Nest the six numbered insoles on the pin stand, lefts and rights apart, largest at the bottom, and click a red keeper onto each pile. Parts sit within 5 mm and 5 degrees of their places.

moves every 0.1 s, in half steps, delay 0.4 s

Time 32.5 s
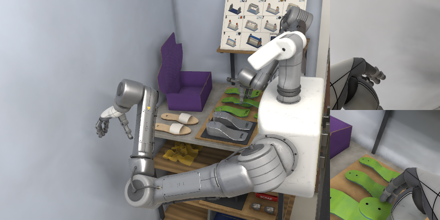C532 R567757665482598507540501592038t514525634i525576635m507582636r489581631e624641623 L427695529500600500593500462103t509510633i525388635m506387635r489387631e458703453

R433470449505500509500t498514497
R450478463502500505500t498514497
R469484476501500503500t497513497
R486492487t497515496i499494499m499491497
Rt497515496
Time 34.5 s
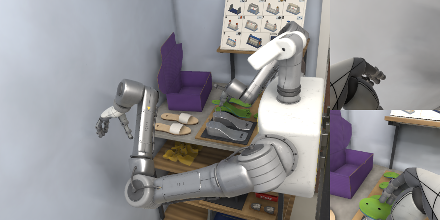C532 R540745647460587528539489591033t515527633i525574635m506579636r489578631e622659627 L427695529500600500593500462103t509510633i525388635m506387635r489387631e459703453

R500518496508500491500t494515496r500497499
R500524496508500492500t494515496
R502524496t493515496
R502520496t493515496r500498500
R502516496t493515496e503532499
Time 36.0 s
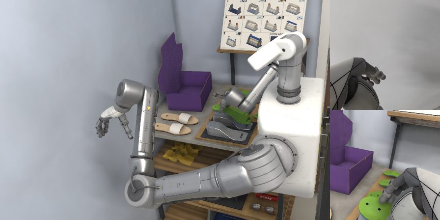C532 R539754647464588531539483591035t514525634i525571634m506580636r489578631e622674628 L427695529500600500593500462103t509510633i525388635m506387635r489387631e458703453

R501524498497498497500t494519495
R502524496t495515497i500503501m500488497r501496499
R502520496t496510498i500498500m500492498r500497499
R501512498t499504499i500499499m500497499r500499500
R501506498t500501500i500499500m500500499r499500500
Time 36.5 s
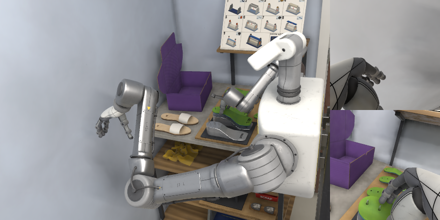C532 R539758647468591527536485592038t514523634i524571635m507582636r488579632e621675628 L427695529500600500593500462103t509510633i525388635m506387635r489387631e458703453

Rt500500499i500502500
Rt500500499m500501500r500501500
Rt500500499i500502500
Rt500498500i500504500m500503500r500503500
Rt499495500i500510500m500507500r500508500
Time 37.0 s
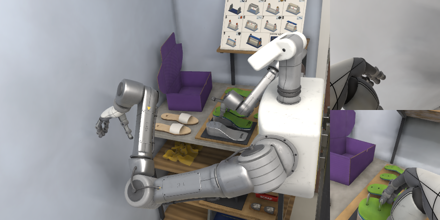C532 R539761647469591527536485592040t514521634i524571635m507584636r488581632e621680628 L427695529500600500593500462103t509510633i525388635m506387635r489387631e458703453

Rt498491501i500514501m499511500r500512500
Rt498491501i500513501m499511500r500511500
Rt499496500m499503499r500504500
Rm500498500r500499500
Rm500495500
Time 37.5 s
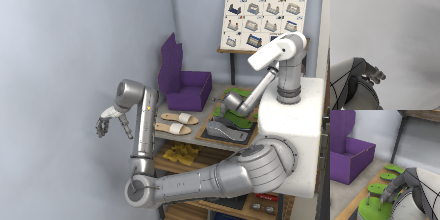C532 R539762647469591527536485592051t513517633i524579635m507589636r488586632e621680627 L427695529500600500593500462103t509510633i525388635m506387635r489387631e458703453

Rm500496500
hold
hold
R501484498t500499500i500502500m500501500r500501500
R503468499m500501500
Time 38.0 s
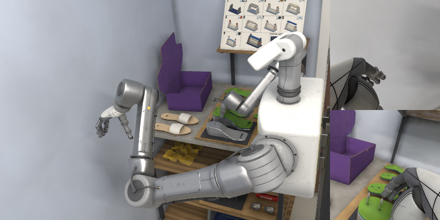C532 R539762647469591527536485592063t512511634i524589636m507592636r488591632e621680627 L427695529500600500593500462103t509510633i525388635m506387635r489387631e458703453

R501450507
R501440518
R501448533496502494500
R500464546490504487500e488448503
R497484558486504483500
R496502564483506479500
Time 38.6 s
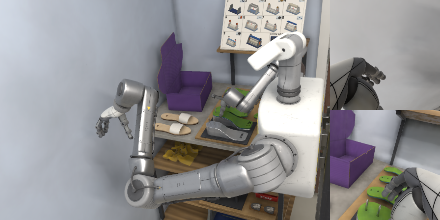C532 R539756648468591527536485592064t512511634i524591636m507591635r488592632e622674628 L427695529500600500593500462103t509510633i525388635m506387635r489387631e458703453

R498518565481506474500
R498526565481506472500
R497534562480508472500
R497542558479508473500
R496552549482506477500
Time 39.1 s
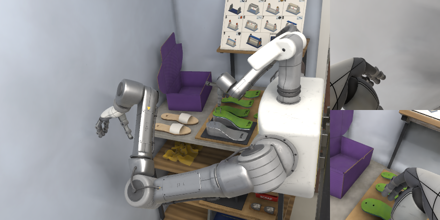C532 R539750661480596518538490592064t512511634i524591636m507591635r488592632e619664629 L427695529500600500593500462103t509510633i525388635m506387635r489387631e458703453

R499558539486504481500
R499550522494502489500
R501536507
R503518499503500499500
hold
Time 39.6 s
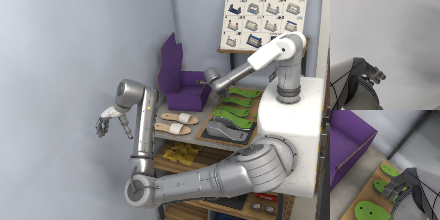C532 R539761677504600498542500591065t512511634i524591636m507591635r488592632e608678631 L427695529500600500593500462103t509510633i525388635m506387635r489387631e458703453

hold
hold
R503504499
R503512499
R503520499
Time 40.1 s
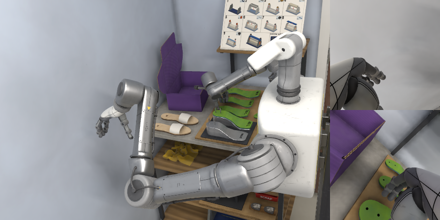C532 R539769680510599495543500590065t512511634i524591636m507591635r488592632e603685631 L427695529500600500593500462103t509510633i525388635m506387635r489387631e458703453

R503522499t500502500i500499500m500498500r500498500
R501520498t501506500i500496500m500495500r500495500
R501516498t501509501i500492500m500492500r500492500
Rt502511501i500490500m500490500r500490500
Rt502510500i500489500m500489500r500489500
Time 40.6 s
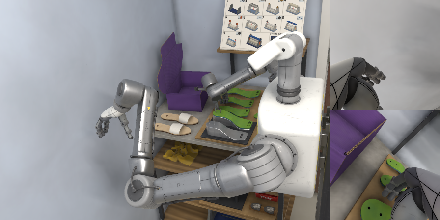C532 R539772680509599495543500590065t512511634i524591636m507591635r488592632e602687631 L427695529500600500593500462103t509510633i525388635m506387635r489387631e458703453

Rt500502499i500499499m500499499r500499500
Rt501510498i500498499m500500499r500499499
Rt501517497i500496499m500499499r500498499
Rt501518497i500492499m500496499r500498499
Rt501517497i499489499m500493499
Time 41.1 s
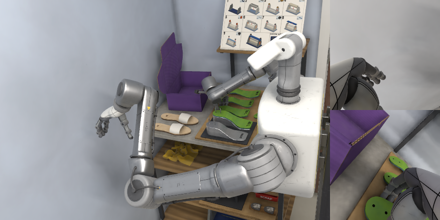C532 R540776681510599495543500590050t513517635i525583636m507583636r488583632e602690630 L427695529500600500593500462103t509510633i525388635m506387635r489387631e458703453

Rt501516498
Rt501516497
R502484496t500516497r500498500e492492503
R501470492t500515497e498480504
R500446480502500501500t500514497r500498500
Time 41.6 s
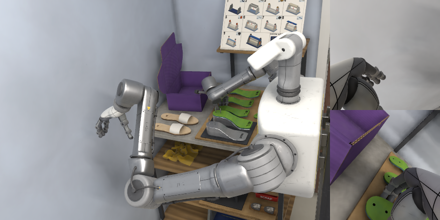C532 R539776680510599495543500590045t514521634i525582635m507582635r488583631e602690630 L427695529500600500593500462103t509510633i525388635m506387635r489387631e458703453

R497430466503500503500t500516497i500489498m500493499r500498500
R499422447504500511500t500515497r500498500
R499424432506498516500t500515497r500498500
R497430420507498518500t500515497r500498500
R495436415507498518500t500515497r500498500
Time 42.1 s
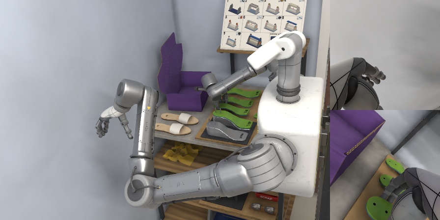C532 R539768678509600497543499590041t514523633i524580635m507581635r488581631e603685631 L427695529500600500593500462103t509510633i525388635m506387635r489387631e459703453

R494446417505498518500t500516497i499490498m499494498r500498500
R494458423504498515500t499516497r500498500
R496476444t499515497r500498500
R498490464501500503500t499515497r500498500e495496502
R499498482t499515497m500495499r500498500e495504502
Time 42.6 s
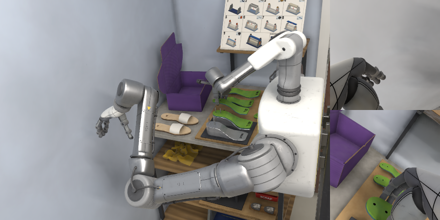C532 R537750660494600504541499591038t514524633i525578635m507579635r488579631e613670630 L427695529500600500593500462103t509510633i525388635m506387635r489387631e459703453

Rt499515497r500498500e497502503
Rt498514497r500497499
Rt498514497
Rt498514497
Rt498514497
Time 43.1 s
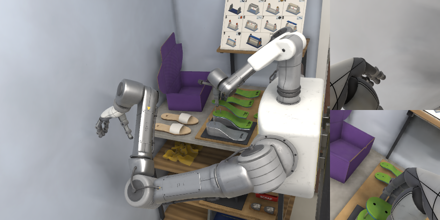C532 R536746649488599506541499591036t514525634i525577635m506578635r488577631e614666630 L427696529500600500593500462103t509510633i525388635m506387635r489387631e458703453

R501502498t498514497
R501512498499498497500t498514497
R502522496t498516496i499490498m500494498
R502524496t497516496
R502522496t497516496
R501518498t497516496m500495499r501499500
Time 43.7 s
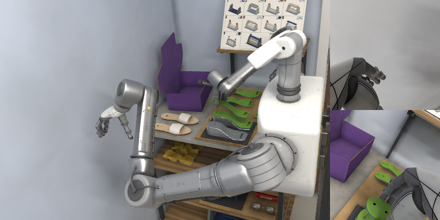C532 R536747649488599506541499591035t515526634i525577635m506577635r488576631e614665630 L427695529500600500593500462103t509510633i525388635m506387635r489387631e459703453

R501514498t497516496
R503510499t497516496
R503506497t497515496
R502502496t496515496
Rt496515497
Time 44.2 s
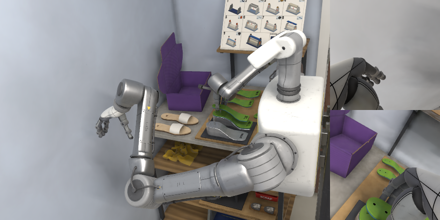C532 R536753649489599505540499592034t515526634i525576635m506576635r489576631e613671630 L427695529500600500593500462103t509510633i525388635m506387635r489387631e459702453

Rt496515496
Rt496516496
R502500496499500497500t496518495i499490498
R499506497495500491500t497519495i499490498r500499500
R499512497495500491500t497520495
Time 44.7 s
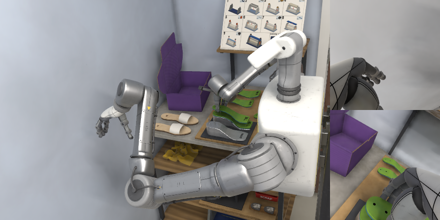C532 R536755650489599505540499592035t514525634i525576635m507577635r489577631e613672630 L427695529500600500593500462103t509510633i525388635m506387635r489387631e459703453

R500518496t497520496
R502520496t497520496
R502518496t497520496
R502512496t498511498i499494499m500496499r500498500
Rt500501500i499500500m500500501r500499500
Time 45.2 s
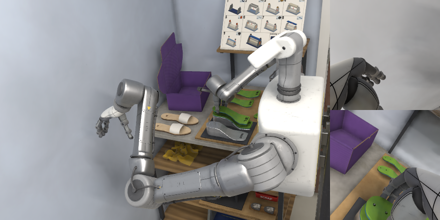C532 R536757650494600503540500591041t514521634i525578635m507579636r489579632e612674630 L427695529500600500593500462103t509510633i525388635m506387635r489387631e459703453

R500506496i500501500m500501501r500501500
Rt500501500m500501500
Rr500501500
Rt500501500i500499500m500500499
Rt500498499i500503500m500504500r500504499
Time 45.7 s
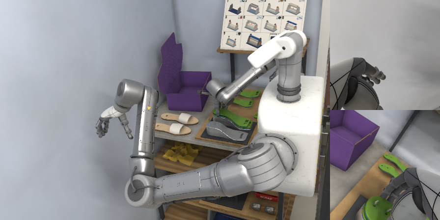C532 R536760650494600503540499591045t513519634i525580636m507580636r489580632e611677630 L427695529500600500593500462103t509510633i525388635m506387635r489387631e459702453

Rt499495499i500507500m500507500r500508499
Rt499495499i499508499m500508499r500509499
Rm500505500r500505500
Rt500499500i500501500m500501500r500501500
Rt500501500m500498500r500498500
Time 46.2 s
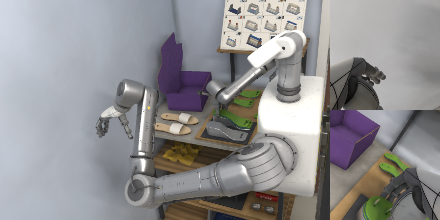C532 R536761650494600503540500592052t513516634i525584636m507584636r489584632e611678630 L427695529500600500593500462103t509510633i525388635m506387635r489387631e459702453

hold
Ri500499500r500499500
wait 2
R505484498t500499500i500501500m500501500r500501500
R512470498
R533466499
R556472502499502497500
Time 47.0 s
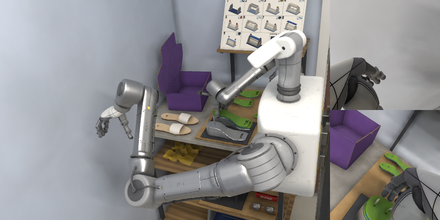C532 R536761649494600503540500592061t512512634i525590635m507589635r489590631e611678630 L427695529500600500593500462103t509510633i525388635m506387635r489387631e459702453

R579488504498502495500
R593506506496504494500
R603522508495504491500
R603528508494506489500
R603532508495506487500
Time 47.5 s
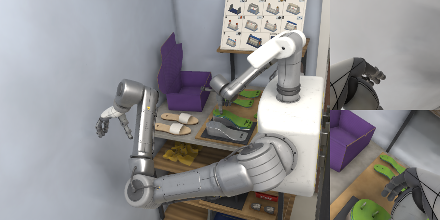C532 R542756650495600503541500591063t512512634i525590635m507590635r489591631e616668630 L427695529500600500593500462103t509510633i525388635m506387635r489387631e459703453

R602534507495506487500
R600534506496504489500
R592530505497504492500
R570520504498502495500
R543512501500502496500
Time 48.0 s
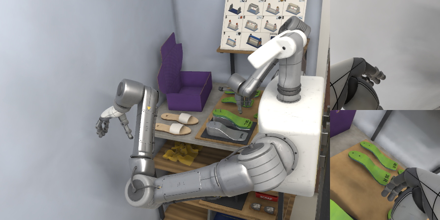C532 R569762652503600498544500590063t512512634i525590635m507590635r489591631e623652626 L427695529500600500593500462103t509510633i525388635m506387635r489387631e459702453

R520504500
hold
R501498498500500500500
hold
R502498496
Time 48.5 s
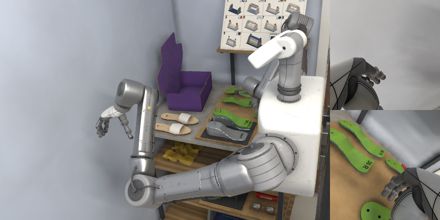C532 R590769653509599495547500588063t512512634i525590635m507590635r489591631e625647624 L428695529500600500593500462103t509510633i525388635m506387635r489387631e459702453

R502504496
R502512496
R500518496
R500522496t500502500i500498500m500498500r500498500
R500520496500500500500t501506500i500495500m500495500r500495500
R502516496t501509500i500491500m500492500r500491500
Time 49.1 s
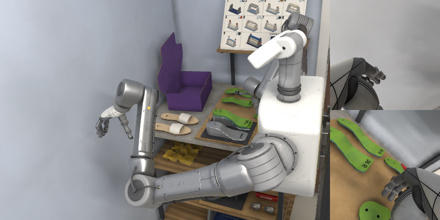C532 R590770653510599495547500588063t512512634i525590635m507590635r489591631e625648624 L427695529500600500593500462103t509510633i525388635m506387635r489387631e459702453

Rt502511501i500490500m500490500r500490500
Rt502510501i500489500m500489500r500489500
Rt500502500i500499500m500500499r499500500
R502500496t501510498i499498499m500500499r500499500
Rt501517497i499495499m500500499r500498499
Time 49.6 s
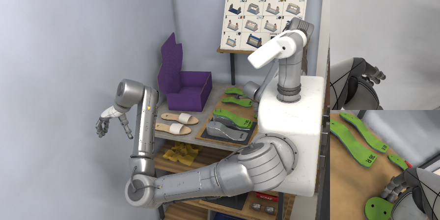C532 R590775653510599495547500588053t513516634i525586635m507586635r489586631e627655625 L427695529500600500593500462103t509510633i525388635m506387635r489387631e459702453

Rt501517497i499492499m500497500r500498499
R501498498t501517497i499489498m500493499r500497499
Rt501517497
R501496498t501517497i499489498
R501486498t501517497
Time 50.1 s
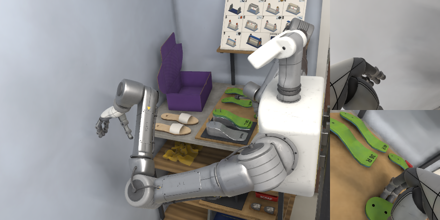C532 R590776653510599495547500588047t513520634i525582635m507583635r489582632e627655625 L427695529500600500593500462103t509510633i525388635m506387635r489387631e459703453

R499472497t500516497
R493462497t500515497r500498500
R480458496t500514497
R455456494503500503500t500515497i500490499m499494499
R431454494503498508500t500515497r500498500
R416456492504496511500t499515497i499490499m500494499
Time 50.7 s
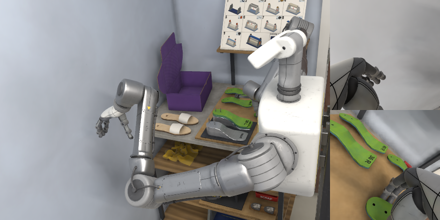C532 R590773653510599495547500588040t514523634i525579635m507580635r489580631e626652625 L427695529500600500593500462103t509510633i525388635m506387635r489387631e459702453

R410456492506496511500t499516497i499490498m500494499r500498500
R407458488506496511500t499516497i499490498r500498500
R407458488505496513500t499516497
R407460488507496514500t499515496r500498500e477542512
R408460491507498514500t498515496i499490498r500498500
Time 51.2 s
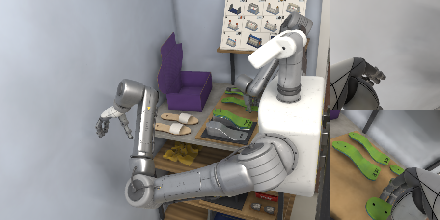C532 R576762652505600497546500589037t514525634i525578636m506578635r489578631e624648625 L427695529500600500593500462103t509510633i525388635m506387635r489387631e459702453

R413460491506498511500t498514496r500498500
R421464492505498509500t498514497r500498500
R442474492502498505500t498514497r500497500
R466484494500498504500t497514497
R486492496t498516496i499489498m500494498
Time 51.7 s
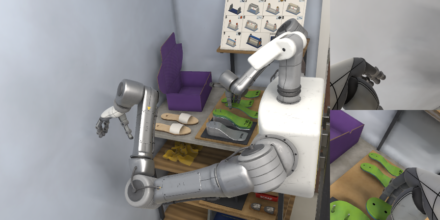C532 R550752650494600503543500590034t515526634i525577635m506577635r489577631e620658628 L427696529500600500593500462103t509510633i525388635m506387635r489387631e458703453

Rt497516496r500497499
R501496498t497516496i499490498
Rt497516496m500495499
R502500496t497516496
R502508496504498502500t497516496r500499500
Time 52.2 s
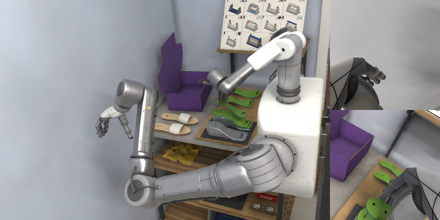C532 R536746650489599505542500591033t515526634i525576635m506576635r489575632e615665630 L427695529500600500593500462103t509510633i525388635m506387635r489387631e458703453

R503518497506494502500t496516496
R503524497t496516496
R503524497t496516496r500498500
R502520496t496516496
R502516496t496516496
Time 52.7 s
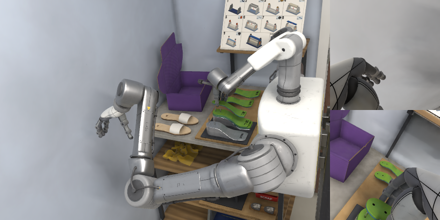C532 R536747650488599506541500591032t515526634i525575635m507575635r489575631e615666630 L427695529500600500593500462103t509510633i525388635m506387635r489387631e458703453

R502512496t495516496r500498499
R501508498t495516496
Rt495516496
Rt495516496
Rt495516496r500499500
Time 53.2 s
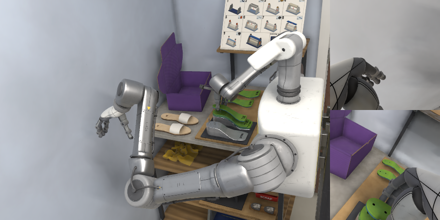C532 R536753650487599507539499592032t515527634i525575635m507575635r489574632e615671630 L427695529500600500593500462103t509510633i525388635m506387635r489387631e458703453

Rt495517496i500491498
R502498496t495518495m500495498
R501504498500500496500t495519495i499491498m500495498
R499512497500500491500t495520495r501498499
R499516497499500493500t495521495
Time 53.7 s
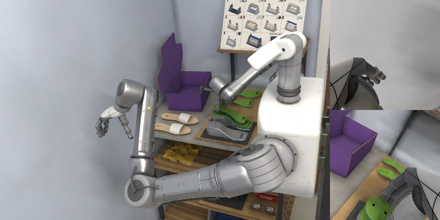C532 R536755650487599507540499592035t514524634i525575636m507576636r489575631e615672630 L427695529500600500593500462103t509510633i525388635m506387635r489387631e458703453

R499514497t496516497i500493499m500496499
R502508496t498505499i500497499m500498499r500498500
R502502496t500501500i500499500m500499500r499499500
R502500496t500501500i500499500m500499500r499499500
Rt500501500i500499500m500499500r499500500
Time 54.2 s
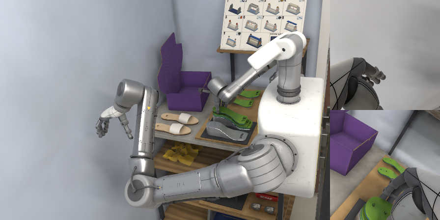C532 R536757650492599506540498592040t514521634i525577636m507578636r489578632e613675630 L427695529500600500593500462103t509510633i525388635m506387635r489387631e458703453

Rt500501500i500499500m500500499
Rt500499499i500501499m500502499r500502500
Rt500497499i499506499m500506499r501507499
Rt499494499i499510499m499509499r501511499
Ri499509499
Rt500498500i500503500m500503500r500503500
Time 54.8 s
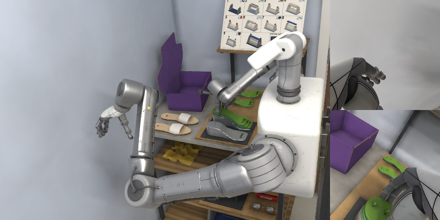C532 R536759650492599506540498592047t513517635i526580636m507580636r488580632e613676630 L427695529500600500593500462103t509510633i525388635m506387635r489387631e458703453

Rt500501500
Rm500499500
Rt500502500i500499500m500499500r500499500
hold
hold
